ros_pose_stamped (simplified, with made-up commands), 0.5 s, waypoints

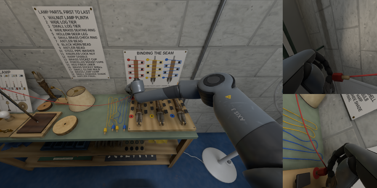R 707 68 802, 38 -21 -90, 66 75 10, 0, tips 15 38 108, 24 49 107, 6 44 69, -13 41 62. L 298 726 1564, 48 87 -12, -64 25 -73, 0, tips 18 -38 107, 24 -52 109, 6 -44 69, -13 -41 61. Base. Head 0 40. Camera 135 0 1286, 77 0 -64, 0 -100 0
right_pose: {position: {x: 0.7065, y: 0.0684, z: 0.8025}, orientation: {x: 0.355, y: 0.909, z: -0.030, w: 0.219}}
right_gripper: {position: 0.0000}
right_thumb: {thumb_x: 0.0151, thumb_y: 0.0378, thumb_z: 0.1079}
right_index: {index_x: 0.0241, index_y: 0.0487, index_z: 0.1070}
right_middle: {middle_x: 0.0056, middle_y: 0.0438, middle_z: 0.0691}
right_ring: {ring_x: -0.0133, ring_y: 0.0410, ring_z: 0.0616}
left_pose: {position: {x: 0.2984, y: 0.7255, z: 1.5645}, orientation: {x: -0.606, y: 0.440, z: 0.080, w: 0.657}}
left_gripper: {position: 0.0000}
left_thumb: {thumb_x: 0.0177, thumb_y: -0.0381, thumb_z: 0.1069}
left_index: {index_x: 0.0244, index_y: -0.0519, index_z: 0.1085}
left_middle: {middle_x: 0.0056, middle_y: -0.0441, middle_z: 0.0688}
left_ring: {ring_x: -0.0133, ring_y: -0.0409, ring_z: 0.0609}
base: {forward: 0.0000, left: 0.0000, turn_left: 0.000}
head: {pan: -0.002, tilt: 0.697}

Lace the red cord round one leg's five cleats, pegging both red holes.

right_pose: {position: {x: 0.7078, y: 0.0657, z: 0.7846}, orientation: {x: 0.355, y: 0.908, z: -0.031, w: 0.219}}
right_thumb: {thumb_x: 0.0173, thumb_y: 0.0405, thumb_z: 0.1064}
right_index: {index_x: 0.0243, index_y: 0.0492, index_z: 0.1075}
right_middle: {middle_x: 0.0056, middle_y: 0.0438, middle_z: 0.0692}
right_ring: {ring_x: -0.0131, ring_y: 0.0406, ring_z: 0.0618}
left_pose: {position: {x: 0.2983, y: 0.7255, z: 1.5645}, orientation: {x: -0.606, y: 0.440, z: 0.080, w: 0.657}}
left_gripper: {position: 0.0003}
left_thumb: {thumb_x: 0.0181, thumb_y: -0.0392, thumb_z: 0.1068}
left_index: {index_x: 0.0245, index_y: -0.0504, index_z: 0.1077}
left_middle: {middle_x: 0.0056, middle_y: -0.0441, middle_z: 0.0681}
left_ring: {ring_x: -0.0134, ring_y: -0.0409, ring_z: 0.0610}
